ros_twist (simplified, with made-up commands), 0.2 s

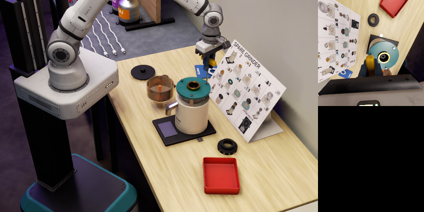R 521 308 300, 0 0 -100, -27 -96 0, 16. Base. Camera 1201 -1017 1343, -43 63 -64, 82 57 0

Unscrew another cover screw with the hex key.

twist: {linear: {x: -0.001, y: 0.006, z: 0.000}, angular: {x: 0.02, y: 0.01, z: 2.08}}
gripper: {position: 0.000}
cmd_vel: {linear: {x: 0.000, y: 0.000}, angular: {z: 0.00}}
